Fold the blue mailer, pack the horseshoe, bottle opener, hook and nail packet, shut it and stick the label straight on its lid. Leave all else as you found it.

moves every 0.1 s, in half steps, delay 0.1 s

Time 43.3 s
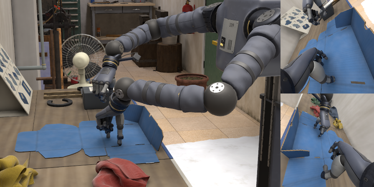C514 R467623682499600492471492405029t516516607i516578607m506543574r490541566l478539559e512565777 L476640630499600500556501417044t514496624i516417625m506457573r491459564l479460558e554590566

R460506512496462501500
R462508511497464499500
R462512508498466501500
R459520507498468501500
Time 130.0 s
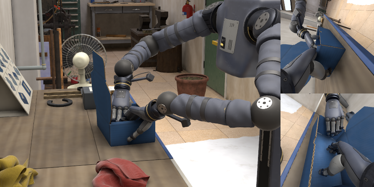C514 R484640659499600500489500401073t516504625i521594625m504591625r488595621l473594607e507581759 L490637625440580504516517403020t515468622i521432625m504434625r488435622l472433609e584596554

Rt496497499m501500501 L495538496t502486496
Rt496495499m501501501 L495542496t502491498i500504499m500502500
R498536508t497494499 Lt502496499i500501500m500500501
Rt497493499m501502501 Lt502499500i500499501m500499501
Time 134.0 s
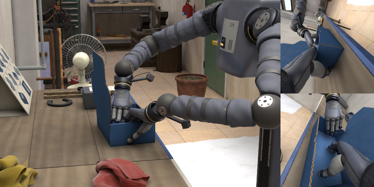C514 R484640660499600499489499401081t517499624i521594625m503595625r488595621l473594607e508581759 L490638624441580505516518403006t515464623i521444624m504444624r487442622l473440609e584595553

L494548499m500501500
Rt496511501 L494554499
Lt502492498
L494552499
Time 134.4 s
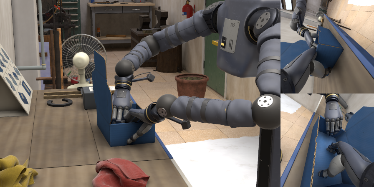C514 R484640660499600499488499401079t516500624i521594625m504594625r488595621l473594607e508581759 L490639624441581505517519403006t514465624i521444624m504444625r487443621l472440609e584595553

L494552499
hold
Rt496510500
hold
Lt503492498
Rm503493501
Lt502494499i500500499r500501500
Lt501498500i500500499m500501500r500501500
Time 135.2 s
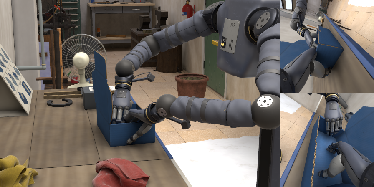C514 R485640660499600499488498401079t515500624i521594625m504594625r488595621l473594607e508581759 L490639624442581506517519403007t513465624i521444624m504444625r487443621l472440609e584595553

Rt496510501 Lt500501500i500499500m500499500r500499500l500499500
Lt500502500i500498501m500497500r500497500l500497500
Rm501495501 Lt500503500i500496501m500496500r500496500l500496500
Lt500503499i500495500m500495500r500495500l500495500
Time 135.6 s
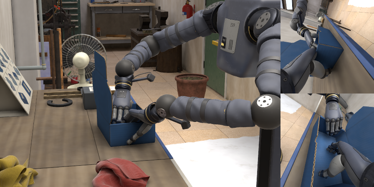C514 R485640660499600499488499401079t515500624i521594625m505593625r488595621l473594607e508581759 L490639624442581507517520403011t513468624i521443624m504442625r487441621l472438609e584595553

Lt502512500i500487501m500486501r500489500l500489500
Rm500496501 Lt502513500i500486501m500485500r500488500l500488500
Lt502509500r500488500l500490500
Li500495500m500495500
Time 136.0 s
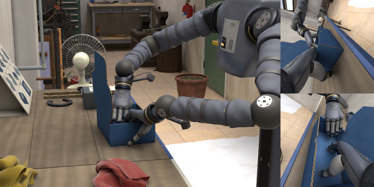C514 R485640660499600499488499401079t515500624i521594625m505593625r488595621l473594607e508581759 L490639624442581507516520403036t514479624i521429625m504428625r487429622l472426609e584595553

Rt496509501 Li500498500
Rm501497501
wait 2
Rt497509500m500498501 L495548496
L495538496492500505500
Rt497508500 L492524495
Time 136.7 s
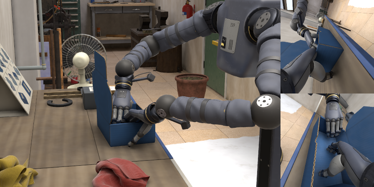C514 R485640660499600499488499401078t515500625i521594625m504593625r488595621l473594607e508581759 L490639624442581507516520403041t515481624i521426625m504425625r487424622l472423609e584595553

L491510497
Rm500499502 L492496498
L494478499
L499460498499500503500
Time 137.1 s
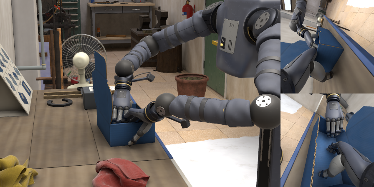C514 R485640660500600499489499401079t515499624i521594625m504592625r488595621l473594607e508581759 L490638624442581505516518403041t515481624i521426625m504425625r487424622l472423609e584595553

Rm500500502 L502452496506500494500
L505454497513500484500
Rm499500502 L505456497520500475500
Rm499501502 L504458499523500473500
